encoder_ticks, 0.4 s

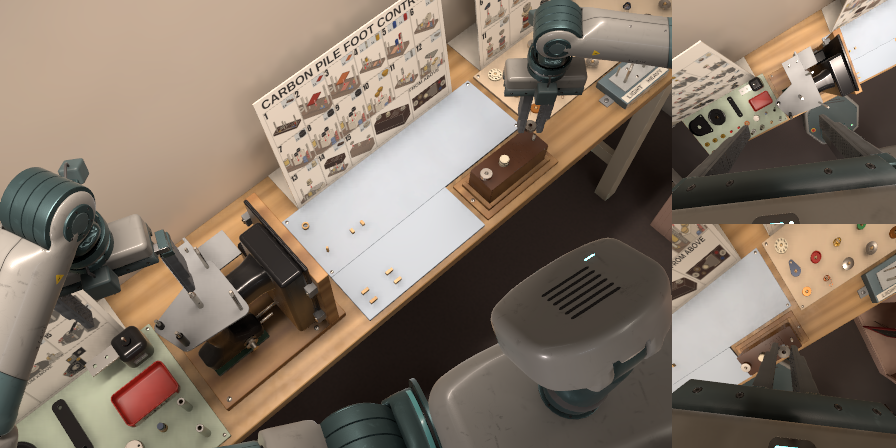R joints 86 49 -81 112 -90 96 -96, 561 -258 126, 0 0 -100, -36 -93 0, 22. L joints 163 74 -123 117 -55 115 -134, 361 450 401, 0 0 -100, 0 -100 0, 128. Torso joints 620. Base. Camera -54 238 1260, 44 -7 -90, -33 -94 -9
3026,2605,1121,3318,1021,3139,954,22,3903,2888,648,3381,1418,3355,518,128,620,0,0,2048

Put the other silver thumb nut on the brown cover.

3027,2623,1120,3299,1021,3138,793,0,3903,2888,648,3382,1418,3354,518,128,621,0,0,2048
